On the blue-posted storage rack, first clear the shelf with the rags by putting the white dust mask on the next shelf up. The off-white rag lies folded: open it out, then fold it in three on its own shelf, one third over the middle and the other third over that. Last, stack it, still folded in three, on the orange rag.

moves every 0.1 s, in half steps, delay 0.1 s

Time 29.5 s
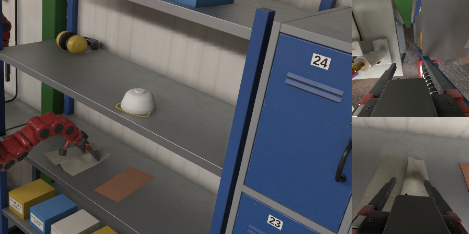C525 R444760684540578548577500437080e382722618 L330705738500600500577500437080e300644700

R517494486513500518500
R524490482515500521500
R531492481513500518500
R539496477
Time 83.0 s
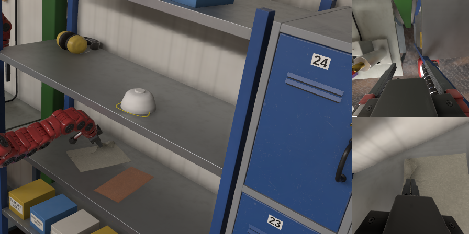C525 R451755701522575563552545428002e403708619 L331705738500600500577500437080e300643700

hold
hold
hold
hold
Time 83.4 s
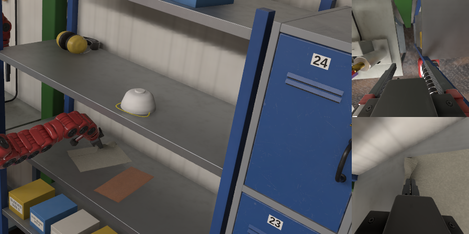C525 R451756700520573565550549429002e405708618 L330705738500600500577500437080e300643700

hold
R497498500
hold
hold
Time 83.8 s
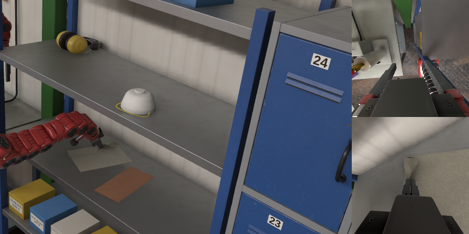C525 R451756701520574565550549429002e405708618 L331705738500600500577500437080e300643700

R497498500
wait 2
R495498494503496503500
R491498489504492505500
R487498485505488506500
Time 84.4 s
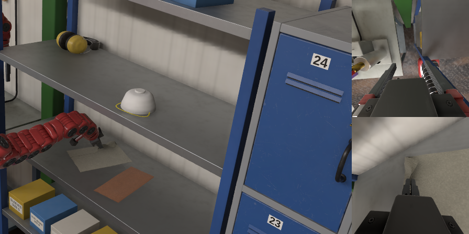C525 R451756701520574565550549429002e405708618 L331705738500600500577500437080e300643700

R484498485505486506500
R483500483505486506500e515500477
R481500484505486506500e516500479
R482500482505486506500e517502480
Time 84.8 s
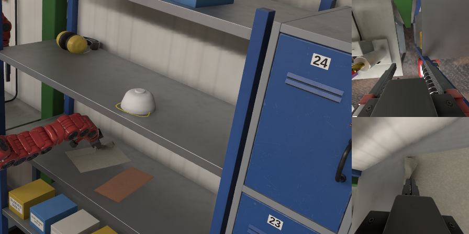C525 R449756699514572568553552433002e406709615 L331705738500600500577500437080e300643700

R480498483505486506500e517500480
R482498482504486507500e518500482
R483498483504486507500
R483496483505486506500
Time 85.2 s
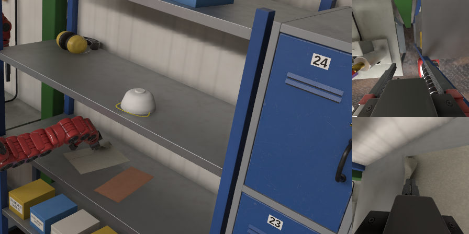C525 R446757697507571570555556438002e407710612 L331705738500600500577500437080e300643700

R484496485505486506500
R483496483505486506500
R483496483505486506500
R483496483505486506500
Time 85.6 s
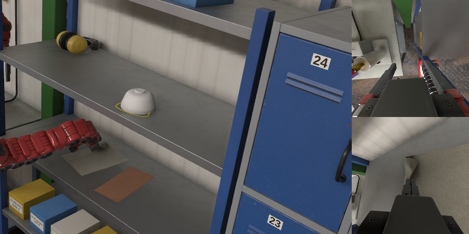C525 R444757695500570572558559443002e408710610 L331705738500600500577500437080e300643700

R486496483505488506510
R496494483504490505500
R507492481501494502514
R523488478496498495500
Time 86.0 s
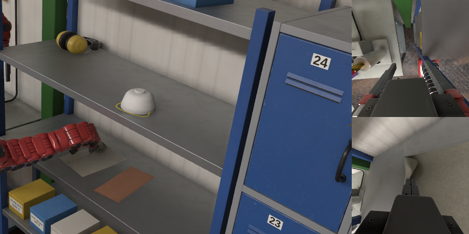C525 R442757692493568573559562448005e410711608 L331705738500600500577500437080e300643700

R536484472490498488504
R547482465482500479500
R548478461477500473504
R532474451477500470500
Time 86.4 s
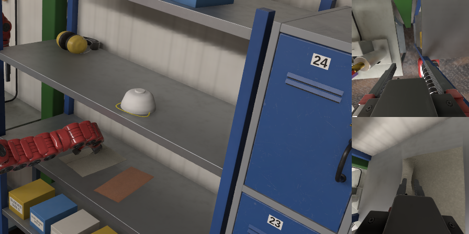C525 R446755689495571571563557447020e412709607 L331705738500600500577500437080e300643700

R515470437480502470505
R493470421482504470500
R483468407485506471500e386498530 L497498497
R475470395482508470506e380498529
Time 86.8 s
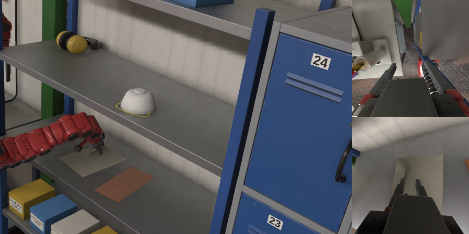C525 R450751681507578563570541442029e404707611 L331705738500600500577500437080e300643700

R473468383481508469500e384498521
R471464377480508464506e387504516
R469460371479508463500e386494511
R468458374480508462503e384482510
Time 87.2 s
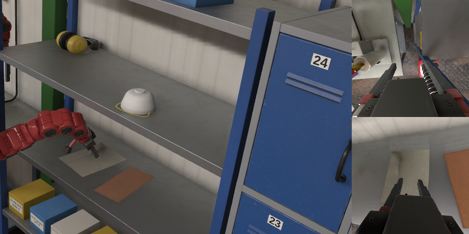C525 R447746665522580556573524436041e387708615 L330705738500600500577500437080e300643700

R472462387483508467500e400476507
R477472409485506476500e425478504
R485484439490504485500e454486502
hold
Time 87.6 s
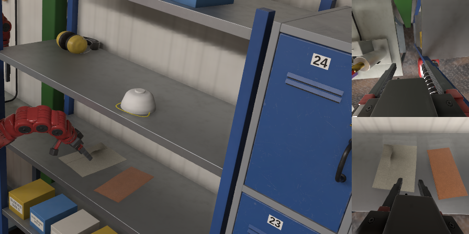C525 R443740649539579548574505433044e371705615 L330705738500600500577500437080e300644700

hold
hold
hold
R516510513500502500496
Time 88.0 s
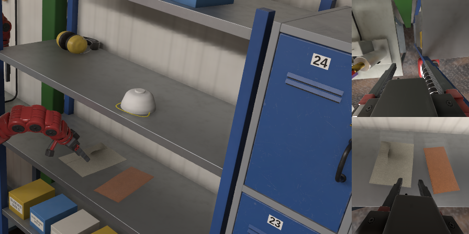C525 R442739645542578546573501432044e368704615 L330705738500600500577500437080e300644700

R535524531501500502490e534514500
R558544555504500505500e564534495
R576560570505500506489e586540492
R585570580507500508500e600548488
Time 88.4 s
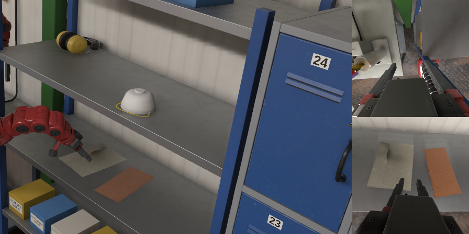C525 R445742649541579546573501432034e371705616 L330705738500600500577500437080e300644700

R587574583507500508497e610546484
R577566574507500508500e602534484
R562556560508500506500
R538544536
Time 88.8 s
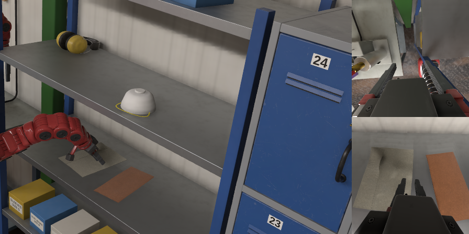C525 R458752662539579547573505432024e386712614 L330705738500600500577500437080e300643700

R521534519
R504526507
R498516504
R494508505
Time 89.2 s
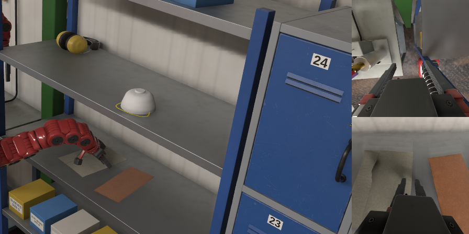C525 R463759666537579549573508432024e393714613 L330705738500600500577500437080e300643700

R488504508
R485500510500500500500
R482498513501500502500
R482492513507500508500
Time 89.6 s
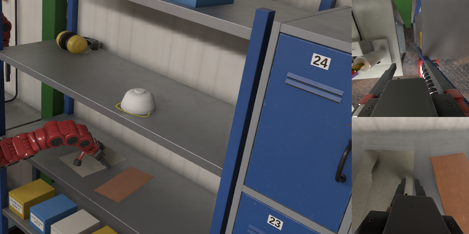C525 R462760667537579549573508432024e392715613 L331705738500600500577500437080e300643700

R483486514514500517496
R485476513521500521500
R488470510524500524492
R485468510518500518500
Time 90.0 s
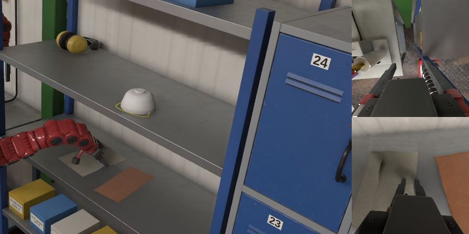C525 R459759670533578553572516432020e393714613 L330705738500600500577500437080e300643700

R484470512
R477478517
R477488520500500500500
R479502518491500492500
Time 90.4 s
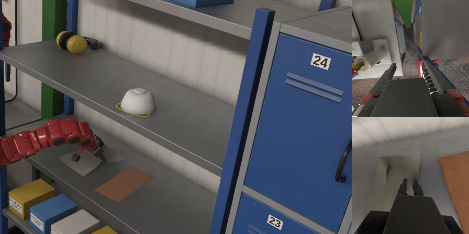C525 R457754672527576559570527434016e394712612 L330705738500600500577500437080e300643700

R485514513482500482500
R490516506475500474500
R494512502472500471484
R502504496477500473500
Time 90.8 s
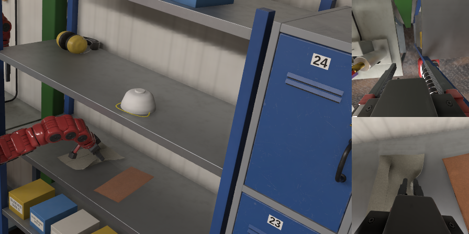C525 R455756675531578554572518432016e389712615 L331705738500600500577500437080e300643700

R509500489482500479500
R511498488488500486500
hold
hold
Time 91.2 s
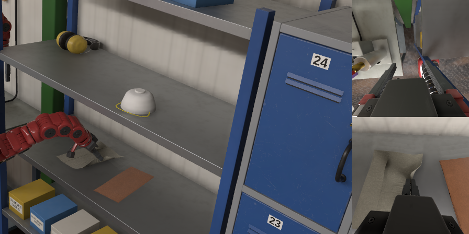C525 R455757674541579545573502432002e385713618 L330705738500600500577500437080e300643700

R502498496
hold
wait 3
R509496489502500499500
R518494482
